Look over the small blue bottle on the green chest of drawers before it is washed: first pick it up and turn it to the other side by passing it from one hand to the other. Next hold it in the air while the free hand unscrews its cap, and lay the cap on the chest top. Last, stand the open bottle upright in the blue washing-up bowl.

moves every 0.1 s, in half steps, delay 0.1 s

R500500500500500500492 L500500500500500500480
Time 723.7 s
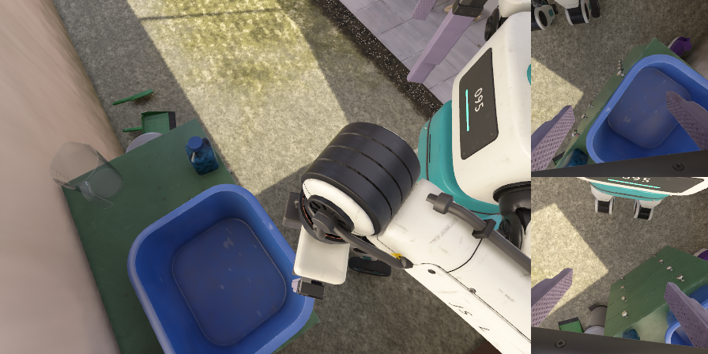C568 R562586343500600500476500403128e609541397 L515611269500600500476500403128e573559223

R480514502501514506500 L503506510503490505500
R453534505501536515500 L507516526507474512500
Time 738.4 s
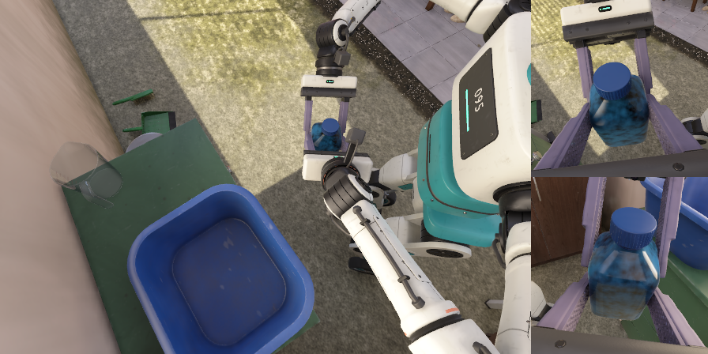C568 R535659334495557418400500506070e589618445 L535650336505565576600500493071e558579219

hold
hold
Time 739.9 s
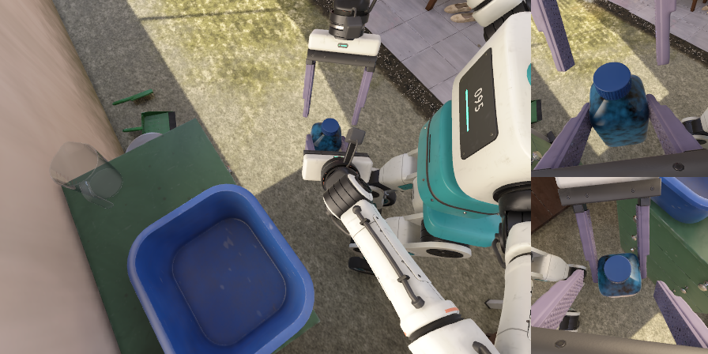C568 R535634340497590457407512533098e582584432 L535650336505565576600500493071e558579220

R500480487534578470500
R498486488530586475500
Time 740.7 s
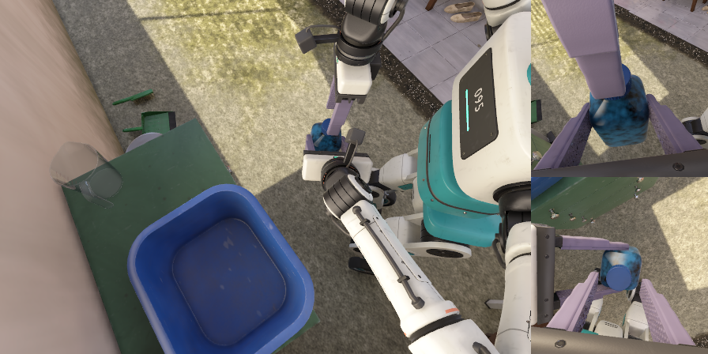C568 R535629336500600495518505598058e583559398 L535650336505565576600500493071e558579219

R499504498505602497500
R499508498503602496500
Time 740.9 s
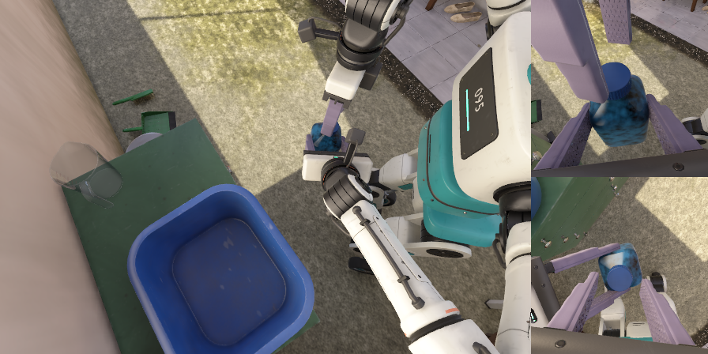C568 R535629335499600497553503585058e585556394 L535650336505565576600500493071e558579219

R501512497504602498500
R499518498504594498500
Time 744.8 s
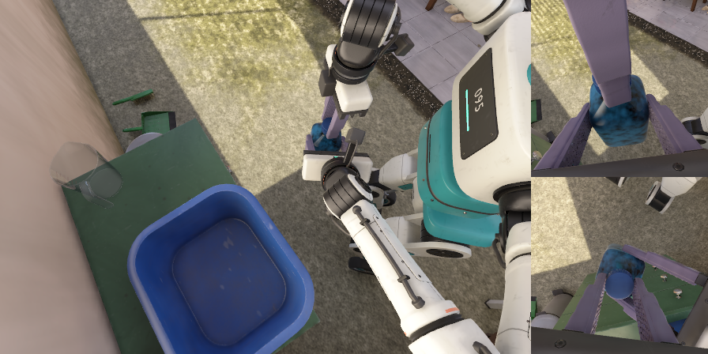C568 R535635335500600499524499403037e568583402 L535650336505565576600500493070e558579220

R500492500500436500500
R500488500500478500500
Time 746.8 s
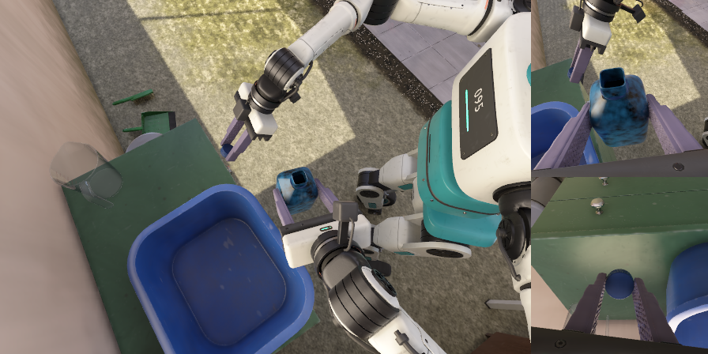C568 R471662333447582477533495406037e562607401 L512631295479564574596500528070e582596197

R429588500503508514500 L443496399499476498500
R445572500501506511500 L443502399498476501500
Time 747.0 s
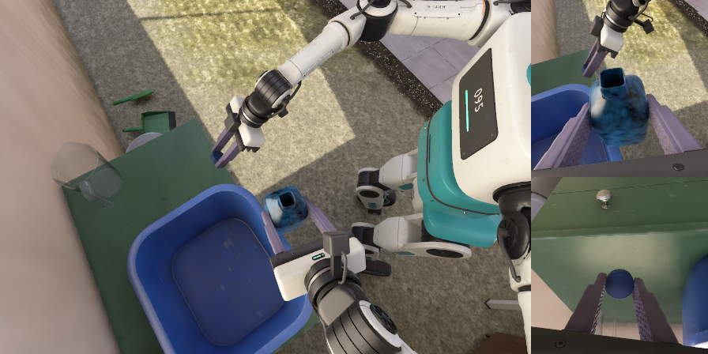C568 R463672333443579480530497405037e561613395 L506630284473564572593500536070e584603195

R463556500502504508500 L441504400498474501500
R481546499 L445506403497476499500
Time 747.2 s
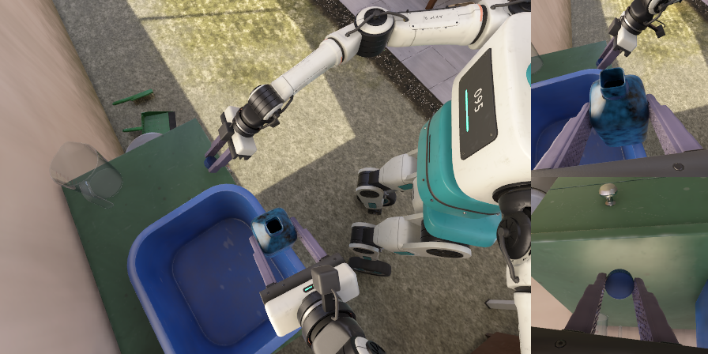C568 R457679333440577481528499404037e560618388 L500630273466564569590500544070e586610194

R492540498 L448506408499478498500
R496526500 L457504425500482500500
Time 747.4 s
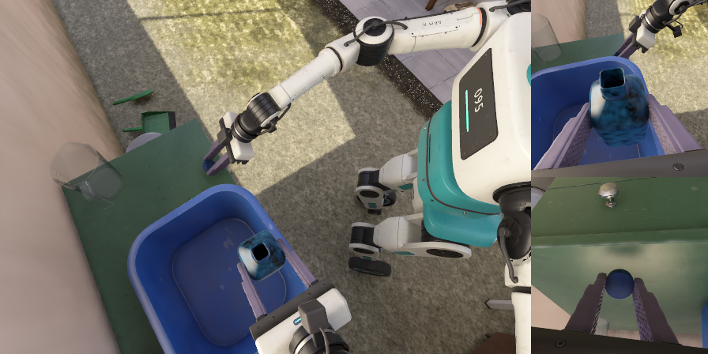C568 R456684333439577482528500404037e561622384 L495631262461565566586499552070e586614194

R499514498500500500523 L468504445498486501500
L484500470
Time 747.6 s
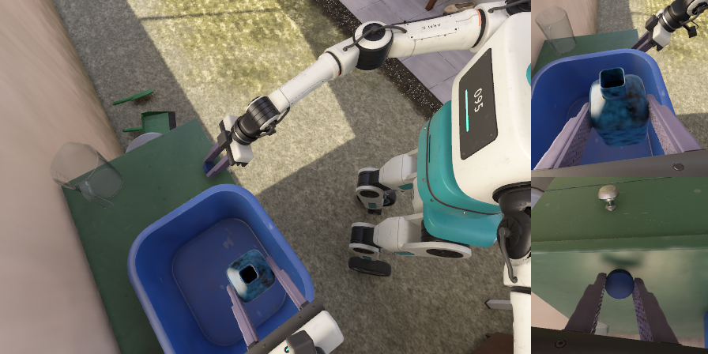C568 R455687333438577482528500404037e561623383 L491631255457564563582499557070e586616194

L494500489498496501500
hold
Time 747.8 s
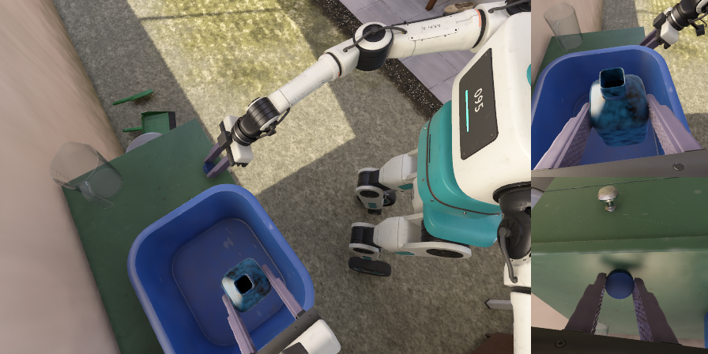C568 R456687333438577482528500404037e561624383 L489631252456565562581500558070e586616194

hold
hold
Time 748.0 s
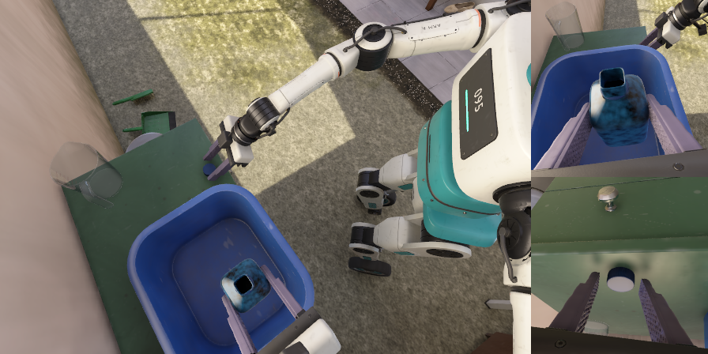C568 R456687333439577482528500404060e561624383 L489631252455565561581500559070e586617194

hold
hold
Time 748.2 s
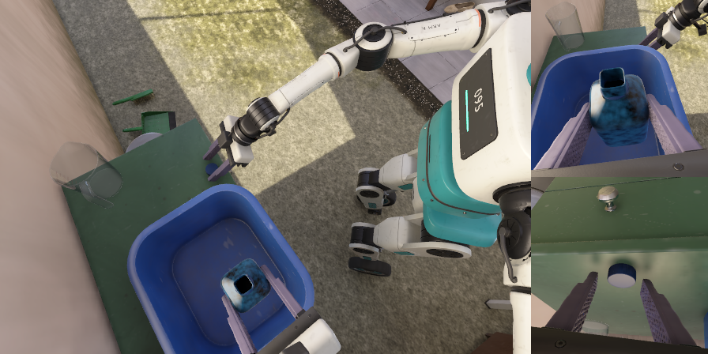C568 R456687333439577482528500404060e561624383 L489631252455565562581500559070e586617194

R500470500 L486524517
R506440503 L473548535
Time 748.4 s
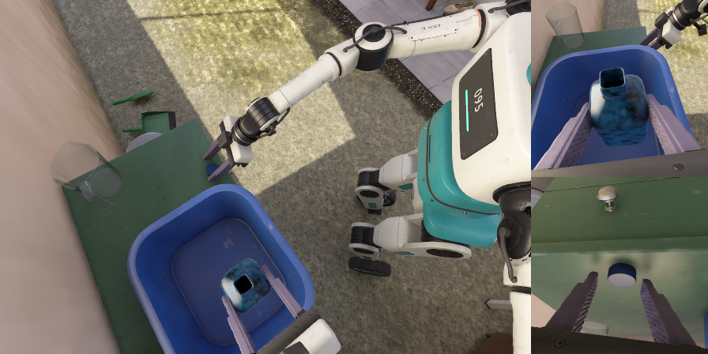C568 R456687333439577482528500404060e561624383 L489632253455565562581500559070e586617194

R528432514 L466564546
R554442523500500500500 L462572548e474420514
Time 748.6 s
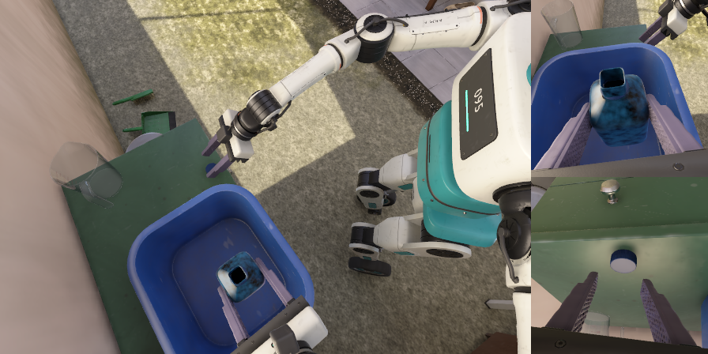C568 R458677334438577482528500404060e560618390 L484640259456565562581500559070e585607194

R574448535 L460578547e461430524
R586450540 L461582546e448452530
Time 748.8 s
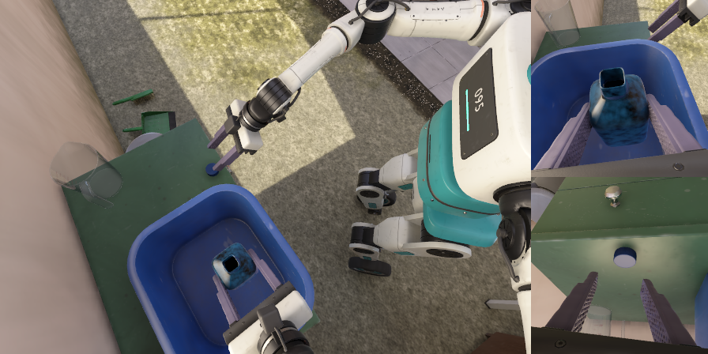C568 R464672336438576482528500404060e561615395 L481646262456565562581500559070e583603195

R577460533 L468578538
R556472524 L475574530501498502500
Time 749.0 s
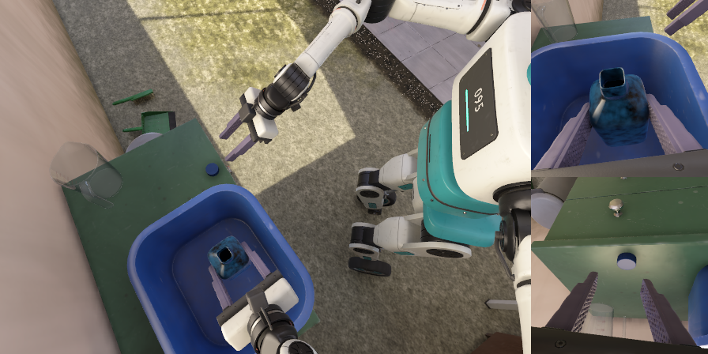C568 R473667341438576482527500404060e563611407 L477655267456565562581500559070e577597198

R532488512 L483568519
L489566513
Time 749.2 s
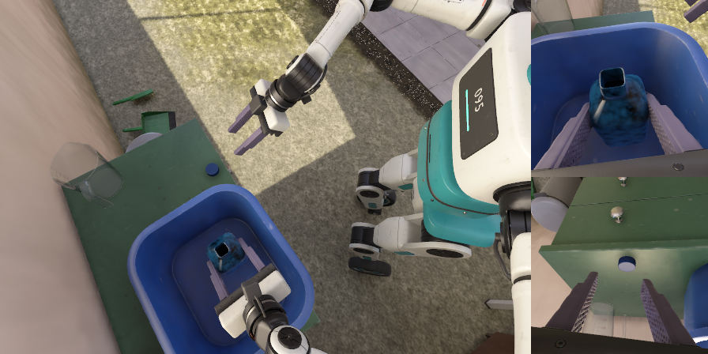C568 R478665343438576482528500404060e566608413 L475663270455565561581500559070e572596201

R502500499 L493554508
L497540504
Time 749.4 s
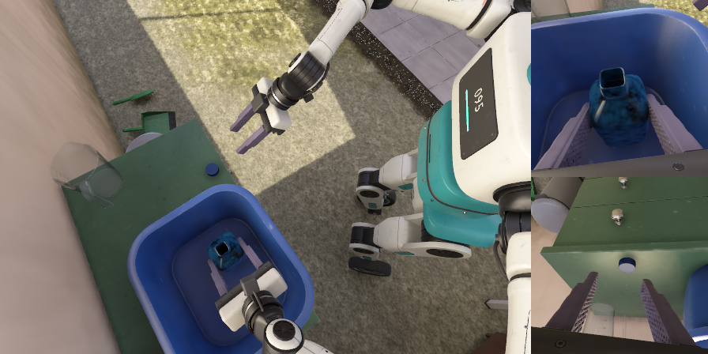C568 R478664343438576482528500404060e566608415 L474670271455565562581500559070e569598203

R500500500 L501524502
L501512502500500500525
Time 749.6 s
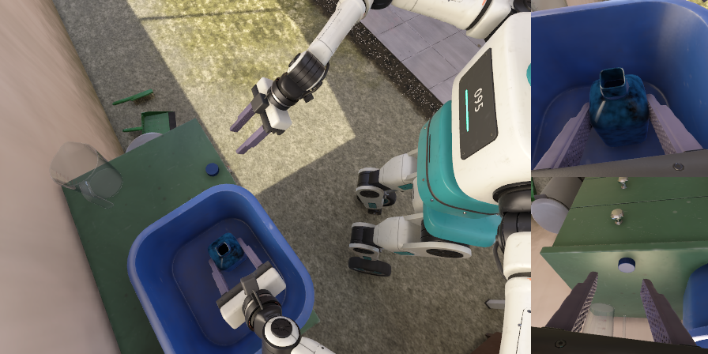C568 R478664343438577482528500404060e566608414 L474674271455565561580500559070e568599203

L498504501
hold
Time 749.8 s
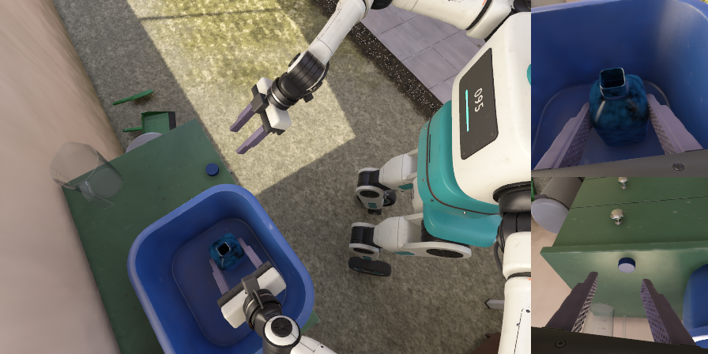C568 R478664343438577482528500404060e566608414 L474674272455564562580500559070e567600203

hold
hold
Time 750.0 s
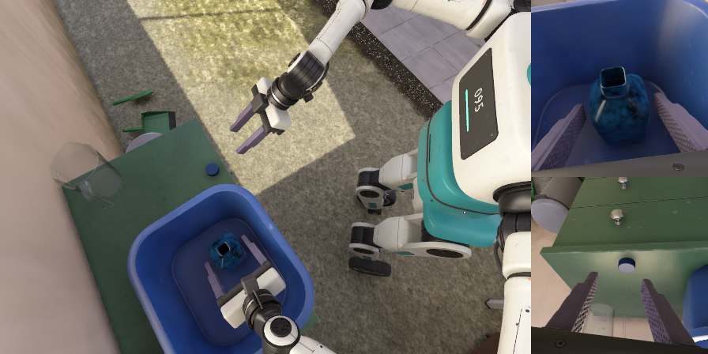C568 R478664343438577482528500404060e566608414 L474675271455565562580500559095e567600203

hold
L502476499
L503452496
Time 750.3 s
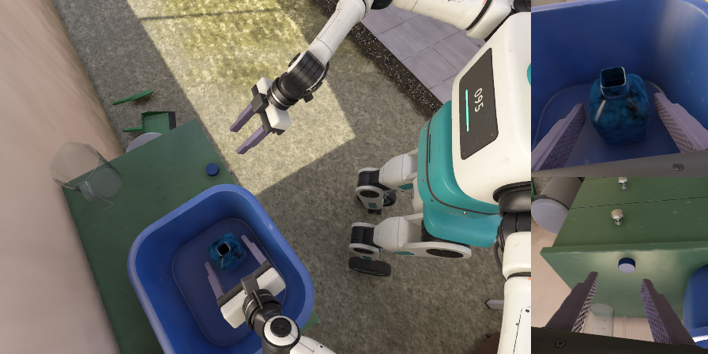C568 R478664343438577482528500404060e566608414 L474675271455565562580500559095e567600203

L509434491
L515424481
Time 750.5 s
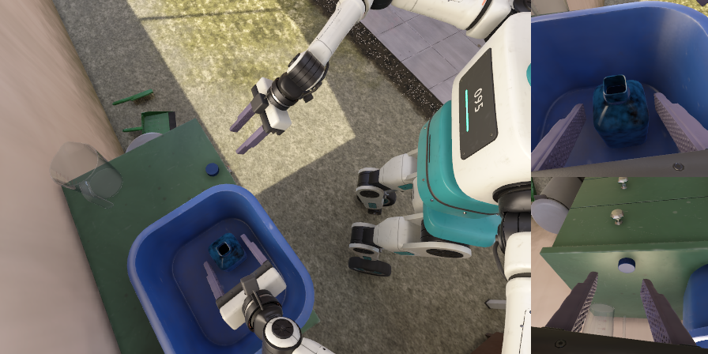C568 R478664343438577482528500404060e566608414 L474668271455565562580500559095e571597202

L523416467
L532414455
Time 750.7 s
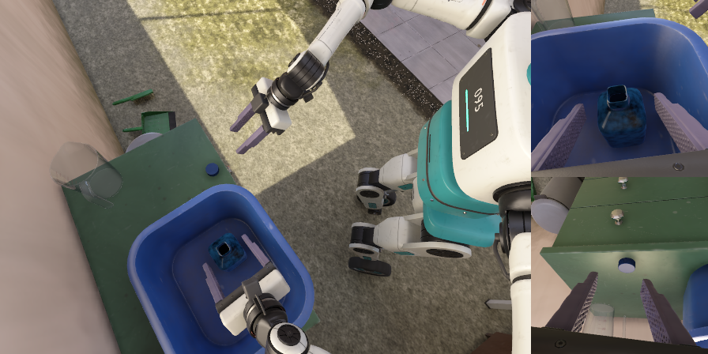C568 R478665343438577482528500404060e566608414 L475661269454564561580500560095e573597201

L540418444
L544424439
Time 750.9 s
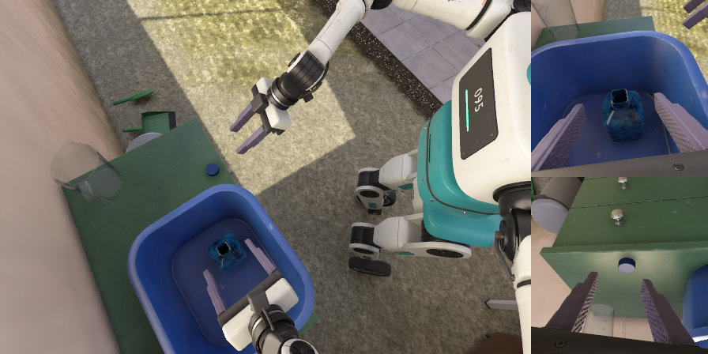C568 R478665343438577482528500404060e566608414 L479652264454564561580500560095e580598197

L543430440e529616486
L542436443e513586500
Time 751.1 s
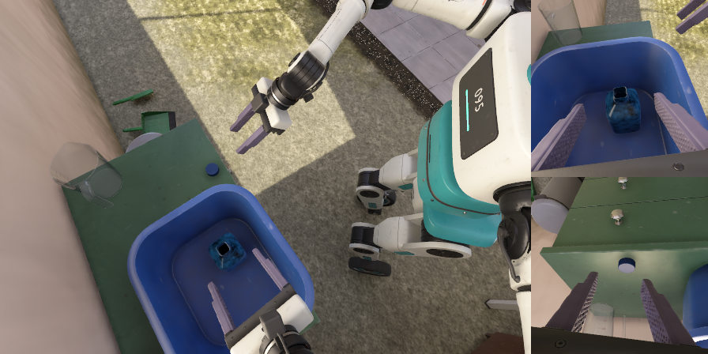C568 R478664343438577482528500404060e566608414 L484643258454564562580500560095e585610194

L535452451e508546502
L525462466e499520503
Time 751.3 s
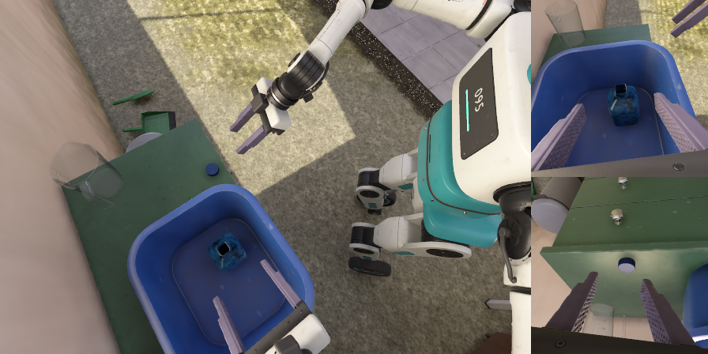C568 R478664343438577482528500404060e566608414 L488636252454564562580500560095e587620194

L513480482
hold
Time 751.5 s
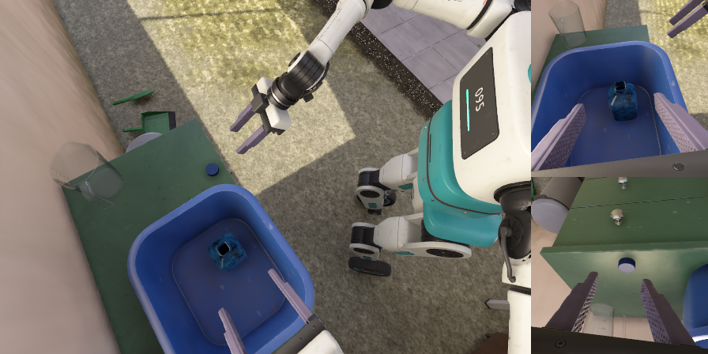C568 R478664343438577482528500404060e566608414 L491631248454564562580500560095e587623194

L502500499
hold
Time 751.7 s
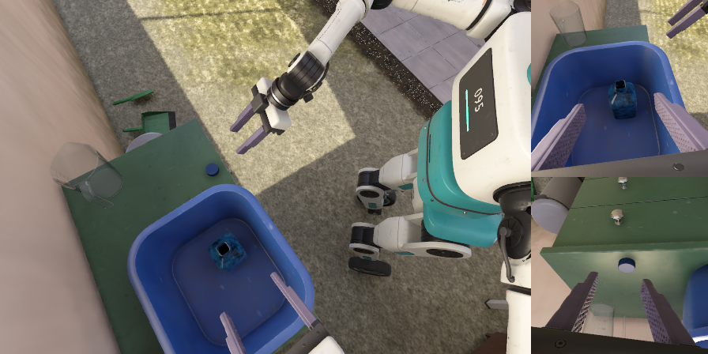C568 R478665343438577482528500404060e566608414 L491631247454564562580500560095e587623194

hold
hold
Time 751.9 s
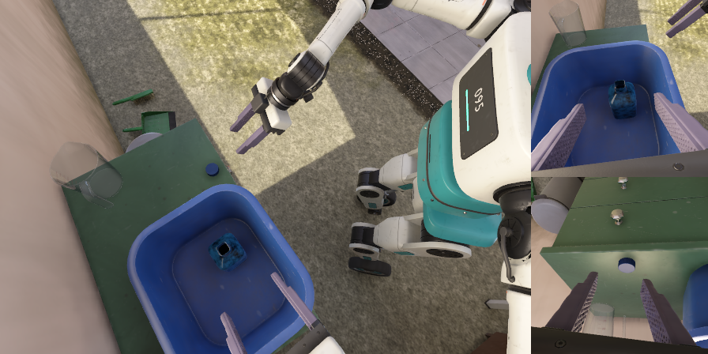C568 R478664343438577482528500404060e566608414 L492631247455565561580500559095e587623194

hold
hold
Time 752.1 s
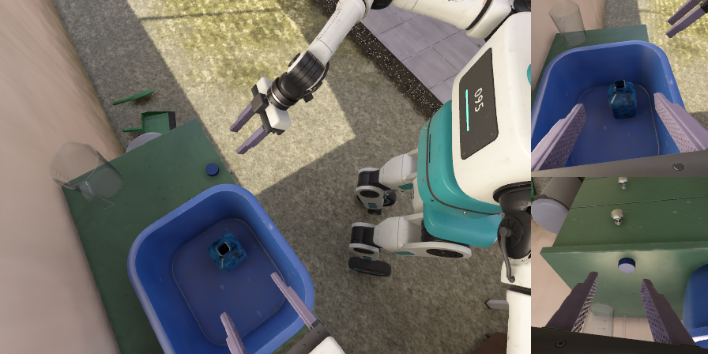C568 R478664343438577482528500404060e566608414 L492631247455565562580500559095e587623194

hold
hold
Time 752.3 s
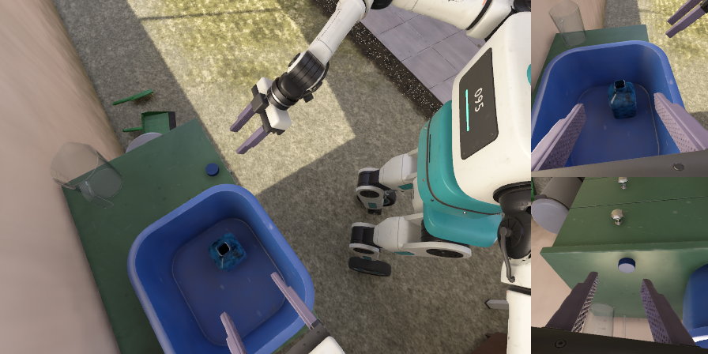C568 R478664343438577482528500404060e566608414 L492631247455565562580500559095e587623194

hold
hold
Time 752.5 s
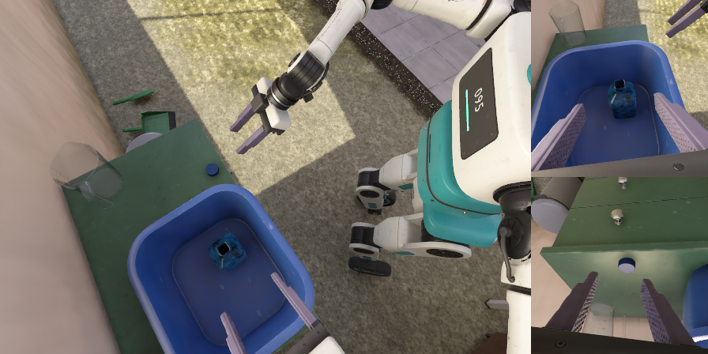C568 R478664343438577482528500404060e566608414 L492631247455565562580500559095e587623194

done
